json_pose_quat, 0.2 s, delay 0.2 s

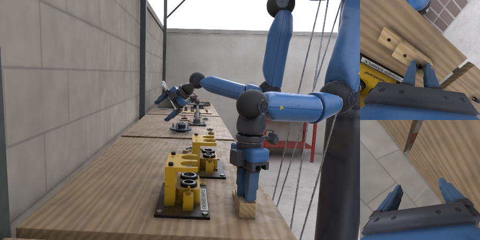R 515 -469 170, 61 -44 -66, -34 62 -71, 94. L 483 304 55, 0 0 -100, -13 99 0, 23. Base. Camera 865 967 348, -29 -95 -15, -96 29 3
{"right": {"position": [0.515, -0.469, 0.170], "rotation": [0.241, -0.287, 0.866, -0.332], "gripper": 0.094}, "left": {"position": [0.483, 0.304, 0.055], "rotation": [0.001, -0.065, 0.998, 0.001], "gripper": 0.023}, "base": [0.000, 0.000, 0.000]}

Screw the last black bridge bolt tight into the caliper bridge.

{"left": {"position": [0.483, 0.304, 0.058], "rotation": [0.001, -0.064, 0.998, 0.002], "gripper": 0.000}}
